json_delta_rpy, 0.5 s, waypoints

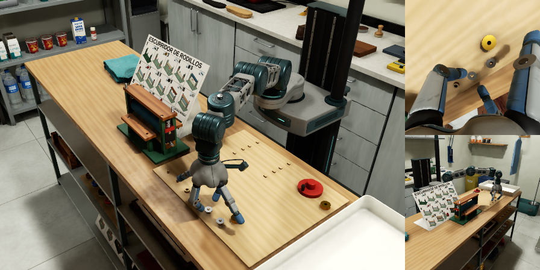R 695 305 53, 0 0 -100, 99 14 0, 39, tips 0 -29 157, 124 0 138, 0 29 158, -124 0 138. Base. Camera 1209 986 875, -48 -67 -56, -81 59 0

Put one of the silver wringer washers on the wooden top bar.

{"arm": {"position": {"x": -0.9, "y": -0.3, "z": -27.9}, "rotation": {"roll": 0.0, "pitch": 0.1, "yaw": 0.0}, "thumb": {"thumb_x": 0.0, "thumb_y": 0.3, "thumb_z": 0.2}, "index": {"index_x": 0.4, "index_y": 0.0, "index_z": 0.1}, "middle": {"middle_x": 0.0, "middle_y": -0.2, "middle_z": 0.2}, "ring": {"ring_x": -0.6, "ring_y": 0.0, "ring_z": -0.5}}}
